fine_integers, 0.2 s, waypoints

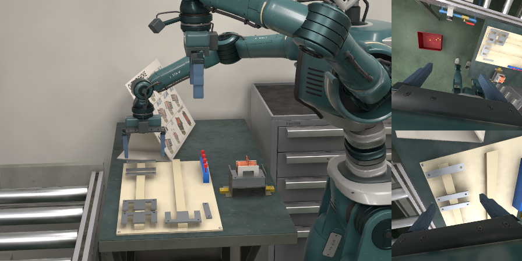R 560 -368 70, 0 7 -100, -100 -1 0, 104. L 430 234 442, 0 0 -100, 0 -100 0, 110. Base. Camera 515 1585 788, -6 -95 -31, -100 6 -1
56005,-36756,7011,-22030,21764,754,10368,43030,23436,44184,31412,21,3,11000,0,0,0

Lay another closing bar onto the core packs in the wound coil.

57307,-37995,5124,-22037,21747,669,10368,43073,23361,44197,31409,21,-6,11000,-57,-20,-2
